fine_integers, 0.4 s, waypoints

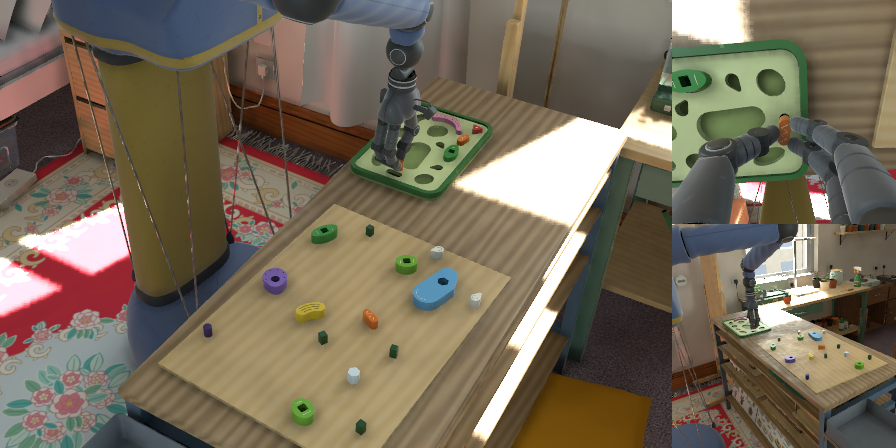R 573 51 61, -1 -1 -100, -2 -100 1, 11, tips 0 -17 177, 15 17 178, -15 16 179. Base. Camera 1455 -1329 1185, -47 62 -63, 79 61 1
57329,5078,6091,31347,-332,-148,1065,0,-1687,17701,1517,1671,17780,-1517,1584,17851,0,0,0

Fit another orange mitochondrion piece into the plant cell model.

57235,5076,5464,31324,169,-124,0,0,-862,17419,1517,1046,17545,-1517,815,17611,-2,-5,0
